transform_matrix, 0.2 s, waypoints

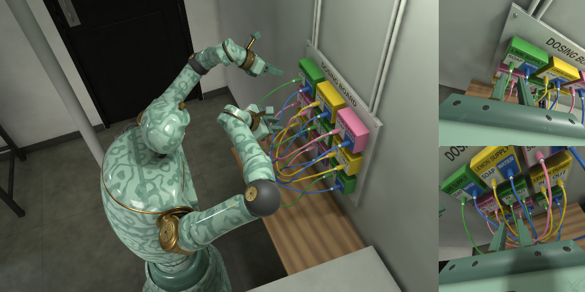R 480 12 467, 76 21 -62, 5 -96 -27, 24. L 559 206 521, 81 -8 -59, 7 -97 22, 24. Camera 156 -826 1423, 9 65 -76, 96 -27 -11
right matrix: 0.650 0.047 0.758 0.480 -0.176 -0.962 0.210 0.012 0.739 -0.271 -0.617 0.467; gripper: 0.024
left matrix: 0.589 0.066 0.805 0.559 0.219 -0.972 -0.081 0.206 0.778 0.224 -0.587 0.521; gripper: 0.024

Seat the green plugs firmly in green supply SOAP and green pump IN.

right matrix: 0.610 0.036 0.792 0.471 -0.196 -0.961 0.195 -0.028 0.768 -0.275 -0.579 0.465
left matrix: 0.594 0.035 0.804 0.533 0.226 -0.966 -0.126 0.213 0.772 0.257 -0.581 0.537
